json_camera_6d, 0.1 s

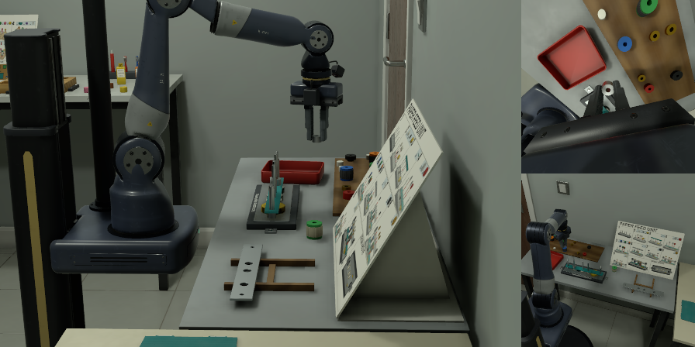R 129 -88 1993, 2 96 27, 92 8 -37, 21. Base. Camera 570, -2 -96 -27
{"arm": {"position": [0.129, -0.088, 1.993], "rotation": [0.381, -0.258, 0.888, 0.924, 0.081, -0.373], "gripper": 0.021}, "base": [0.000, 0.000, 0.000]}

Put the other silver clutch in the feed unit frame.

{"arm": {"position": [0.093, -0.083, 1.936], "rotation": [0.244, -0.261, 0.934, 0.970, 0.049, -0.240], "gripper": 0.000}, "base": [0.000, 0.000, 0.000]}
